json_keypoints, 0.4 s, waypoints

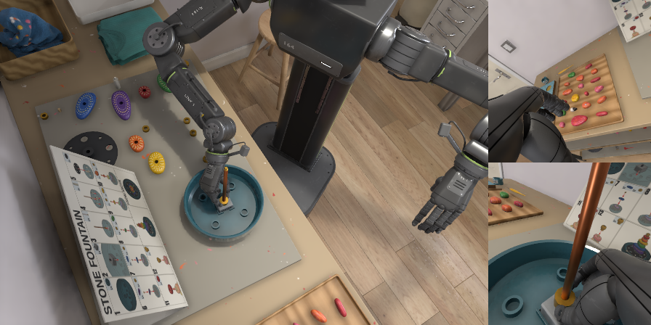R 522 4 62, 4 49 -87, 100 -7 0, 9, tips 12 26 104, 13 56 105, 5 38 53, -8 34 48, -18 34 43. L 378 424 325, 0 0 -100, -100 0 0, 81, tips 13 10 103, 18 -89 104, 3 -90 105, -11 -90 102, -24 -88 86. Base. Camera 884 227 1068, -43 -21 -88, -55 83 7
{"right": {"points": [518.0, -54.9, 166.7, 508.0, 4.7, 62.1, 536.5, 2.8, 62.2], "thumb": [11.7, 26.0, 103.6], "index": [13.4, 56.3, 105.5], "middle": [5.4, 38.2, 52.9], "ring": [-8.1, 34.5, 47.6], "little": [-18.2, 34.2, 42.9]}, "left": {"points": [378.1, 424.3, 444.8, 327.6, 424.1, 324.9, 428.2, 424.0, 324.8], "thumb": [12.6, 10.4, 103.3], "index": [17.7, -89.1, 104.2], "middle": [3.3, -89.6, 105.2], "ring": [-10.5, -90.1, 102.1], "little": [-23.7, -87.9, 85.7]}, "base": [0.0, 0.0, 0.000]}

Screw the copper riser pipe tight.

{"right": {"points": [494.0, -49.5, 166.9, 510.2, 10.1, 63.0, 536.0, -3.0, 63.5], "thumb": [11.6, 25.6, 103.5], "index": [14.0, 58.0, 105.8], "middle": [5.4, 37.7, 53.2], "ring": [-8.1, 33.9, 47.5], "little": [-18.3, 33.7, 42.9]}, "left": {"points": [378.8, 425.1, 444.2, 328.3, 424.9, 324.3, 428.9, 424.9, 324.1]}, "base": [-0.1, 0.0, 0.000]}
